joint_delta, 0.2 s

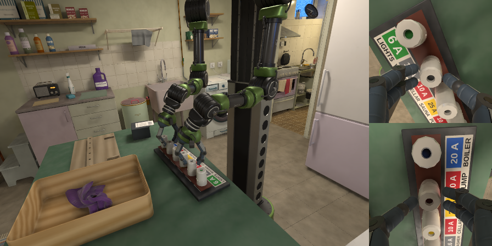R joints -31 -1 97 -25 -65 -139, 470 -32 99, -1 0 -100, -100 10 1, 37, tips 0 -28 146, 12 26 146, -12 26 146. L joints -1 -2 98 25 -66 139, 500 171 97, -2 1 -100, 78 -62 -2, 37, tips 0 28 145, 12 -27 146, -12 -26 146. Torso joints 817. Base. Camera 902 686 529, -55 -74 -38, -78 62 -7

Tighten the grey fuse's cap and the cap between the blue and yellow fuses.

R537481517656585238497t500499500i500496501m500496501 L462481517345584762492t500496501i500505501m500504501 B500500500
